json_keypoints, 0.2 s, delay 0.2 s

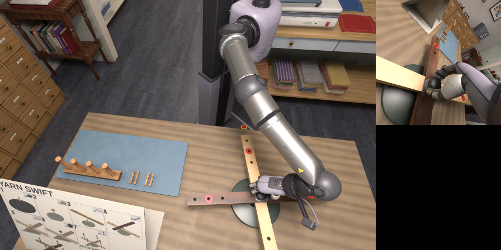R 502 -444 97, 0 0 -100, -88 -47 0, 25, tips 14 20 104, 21 57 105, 6 59 104, -9 36 47. Base. Camera 507 -710 756, -46 33 -83, 63 77 -5
{"arm": {"points": [501.3, -444.3, 216.7, 521.5, -433.5, 96.7, 481.7, -454.6, 96.6], "thumb": [14.3, 20.4, 104.3], "index": [20.9, 57.0, 105.1], "middle": [5.6, 59.0, 104.2], "ring": [-9.1, 36.2, 47.2]}, "base": [0.0, 0.0, 0.000]}

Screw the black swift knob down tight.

{"arm": {"points": [500.4, -442.6, 216.9, 513.8, -434.6, 96.9, 486.9, -448.7, 96.8], "thumb": [14.1, 31.9, 101.2], "index": [19.4, 50.8, 103.6], "middle": [5.6, 56.0, 103.2], "ring": [-8.6, 35.8, 47.1]}}
